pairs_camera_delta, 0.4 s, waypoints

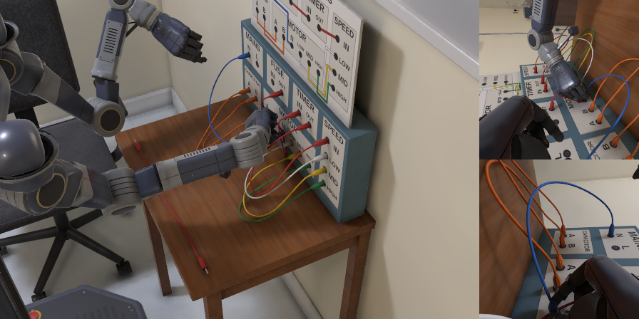R 92 -66 1590, 64 15 75, -42 -75 51, 0, tips 12 37 124, 17 58 126, 7 45 63, -10 43 56, -22 41 51. L -104 -271 1585, 72 23 66, -42 -61 67, 12, tips 15 -28 125, 15 -66 125, 6 -44 74, -10 -40 66, -21 -39 60. Base. Camera 1120, -3 -73 -69

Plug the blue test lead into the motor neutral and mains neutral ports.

R: position x=-9 y=+3 z=-2 rotation rx=-0.5 ry=+0.2 rz=-0.6 thumb thumb_x=+5 thumb_y=+20 thumb_z=-8 index index_x=+2 index_y=-23 index_z=-10 middle middle_x=+0 middle_y=+0 middle_z=+0 ring ring_x=+0 ring_y=-1 ring_z=+0 little little_x=+1 little_y=-1 little_z=+1 | L: position x=-1 y=-1 z=-1 rotation rx=+0.0 ry=+0.1 rz=-0.5 grip=-1 thumb thumb_x=+0 thumb_y=+0 thumb_z=+0 index index_x=+0 index_y=+0 index_z=+1 middle middle_x=+0 middle_y=+1 middle_z=+0 ring ring_x=+0 ring_y=+0 ring_z=+0 little little_x=+0 little_y=+0 little_z=+0 | base forward=+1 left=+0 turn_left=+0.0
